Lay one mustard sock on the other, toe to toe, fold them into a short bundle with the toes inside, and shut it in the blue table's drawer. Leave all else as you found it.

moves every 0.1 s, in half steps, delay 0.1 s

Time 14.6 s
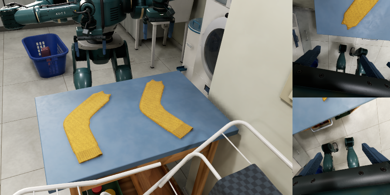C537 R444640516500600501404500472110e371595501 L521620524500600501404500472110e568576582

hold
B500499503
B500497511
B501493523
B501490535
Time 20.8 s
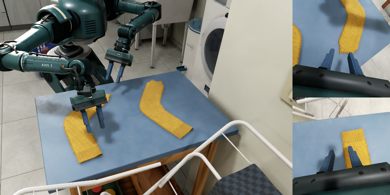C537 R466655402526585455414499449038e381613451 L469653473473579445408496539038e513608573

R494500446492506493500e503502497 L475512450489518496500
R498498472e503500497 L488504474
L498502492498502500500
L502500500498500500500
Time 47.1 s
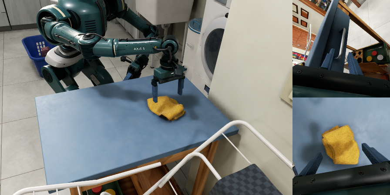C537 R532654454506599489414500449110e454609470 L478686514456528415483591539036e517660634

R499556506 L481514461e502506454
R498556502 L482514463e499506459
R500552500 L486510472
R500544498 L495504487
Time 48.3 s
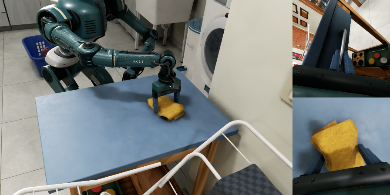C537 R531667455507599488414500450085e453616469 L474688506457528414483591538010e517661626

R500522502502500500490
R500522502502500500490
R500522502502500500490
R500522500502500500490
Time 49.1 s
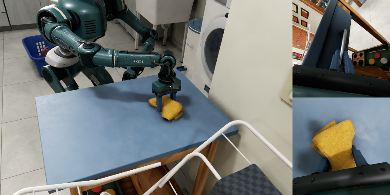C537 R531667455506599488414499450048e454616470 L474688506457528414483591538010e517662626

R500522502502500500490
R502522502502500500490
R502522502502500498490
R502522502502500498490
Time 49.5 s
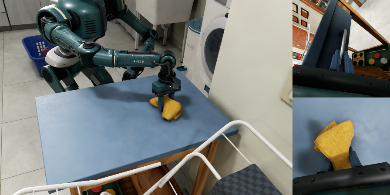C537 R531667455506599487414499450030e453616469 L474688506457528414483591538010e517662626

R502522502502500500490
R502522502502498500490
R502522502502498500490e498504498
R502522502502500500490e498500498
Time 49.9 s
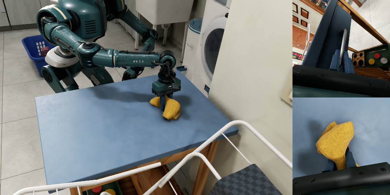C537 R531667455506599488414499449018e453616469 L474688506457528414483591538010e517662626

R502518502502500500491e496506499
R502494502502500500491e496500499
R499464504502500500492e499482496
R489430517e483466487
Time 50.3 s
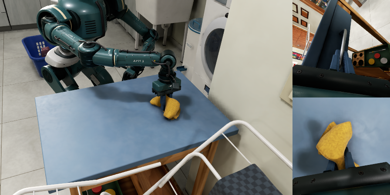C537 R531666455506599488414499449016e453615469 L474688506457528414483591538010e517661626

R474420530502496500500 L498502502
R454446551502492500500 L491502523
R436478570502492502500 L480502547
R427496578503490503500 L472502566
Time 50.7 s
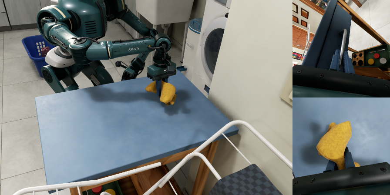C537 R522652466507599489416500445016e444610462 L472688511457528414483591538010e517661630

R428502580505490503500 L467502573
R428504582504490501500 L465502575
R428502582502490502500 L466502577
R428504582503488503500 L466502577502502500500
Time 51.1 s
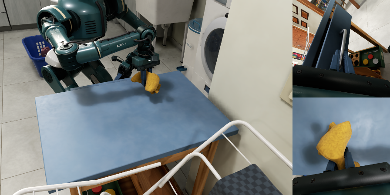C537 R507652481507599491420500440016e437612457 L466688525457528414483591538010e514663642

R428504582503488503500 L466502577
R428504580503490503500 L467504575
R426504582503490503500 L467504575
R426504582505488503500 L472504566
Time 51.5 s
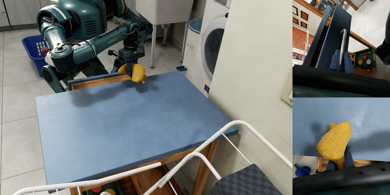C537 R489653501506600492426499433016e432614455 L458688544457528414482591538010e507661661

R428504582504488501500 L477504552
R430502581502488502500e509476504 L488504529
R429502579503488503500e521474510
R441502566503490503500e525488513
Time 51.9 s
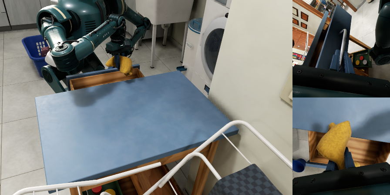C537 R473654518506600494431500427016e434612456 L455688551457527414482591538010e505658667

R457504548
R477502528502496502500
hold
hold
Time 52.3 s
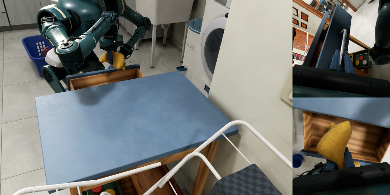C537 R467654525505600495433500426016e438611458 L455688551457527414482591538010e505657667

R502500500500498500500
hold
hold
R500528500
R500558500
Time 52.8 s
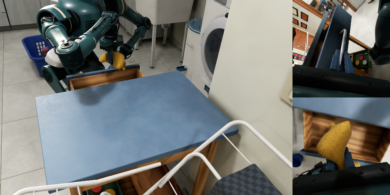C537 R467657525505600495434500425016e437613458 L455688551457527414482591538010e505657667

R500580500
R500590500
R500594500500498498500
R500592500
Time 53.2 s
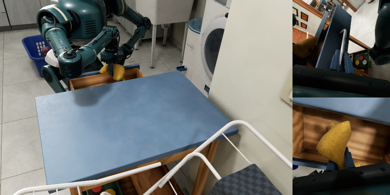C537 R468673525504600496434500425016e436621458 L455688551456527414482591538010e505657667

R500580498
R498564498
R498554500500498500500e495524503
R500546500500500500540e499516504
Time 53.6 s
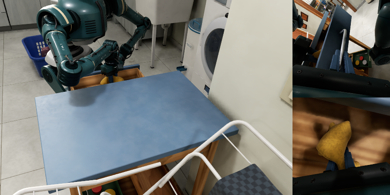C537 R467690525505600496434500425016e434631458 L455688551456528414482591538010e505657667

R500526500500500500540
R498510498500498500540
R497512497500500500540
R497512497500500502540
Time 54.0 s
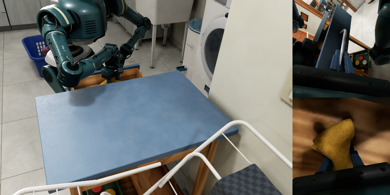C537 R468693525506600496434500425051e434633459 L455688551456527414482591538010e505657667

R497512497500500502540
R497510497500500500536
hold
R498510498
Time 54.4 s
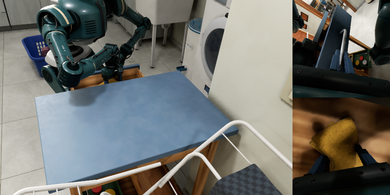C537 R468693525505600495434499425087e434633459 L455688551456527414482591538010e505657667

hold
R498506498
R498482498
R500450500
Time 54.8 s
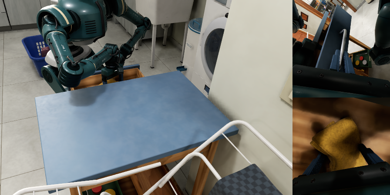C537 R467692525504600495434499425096e434632459 L455688551456527414482591538010e505657667

R502418500
R500400500
R496394493
R492394483e492434490
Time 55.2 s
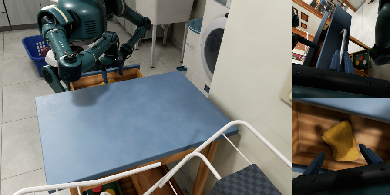C537 R467672524505600495434500425096e435622457 L455688551456527414482591538010e505657667

R486398474e476434483
R484404467
R485422469
R489442476
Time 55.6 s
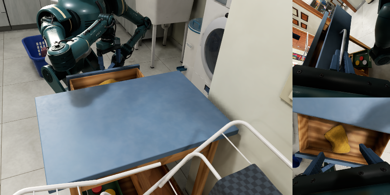C537 R464653518506600495434500425096e430612454 L455688551456527414482591538010e505657667

R493470487
hold
R500500500
hold
L502504498
L510504479
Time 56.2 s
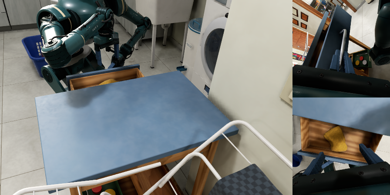C537 R463648516505600495434500425096e427608453 L455688551456527414482591538010e505657667

L521504456
L530504434e517528445
L536504422e522528432
L538504420e528516424
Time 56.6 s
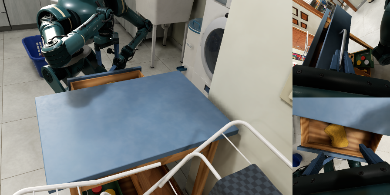C537 R463648516505600495434500425096e427608453 L458688543456528415482591538010e508660660

L539502418
L537502418
L537502418
L535502425
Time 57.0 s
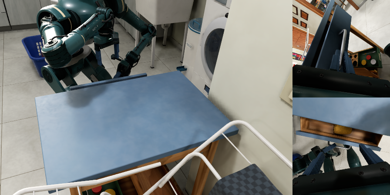C537 R463648516505600495434499425096e427608453 L467688523456528415482591538010e516661638

L530502434
L524502450
L517502464
L513502468
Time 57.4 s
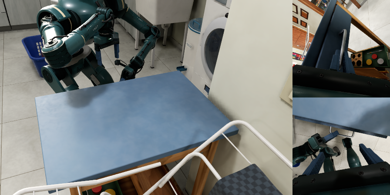C537 R463648516505600495434499425096e427608453 L472688511456528415482591539010e519658629

L512502471500500498526
L508502482
hold
hold
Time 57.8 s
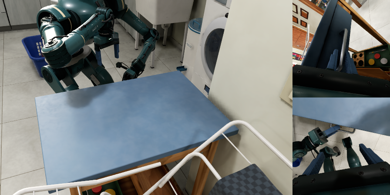C537 R463648516505600495434500425096e427608453 L474688505456528415483591539028e518660624

hold
hold
L501498504500500500514
L508494519
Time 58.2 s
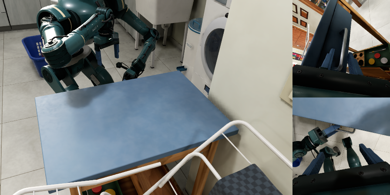C537 R463648516505600495434500425096e427608453 L475688506456528415483591539036e518660624

L518488535500500500522
L525482556
L529480565
L525482556
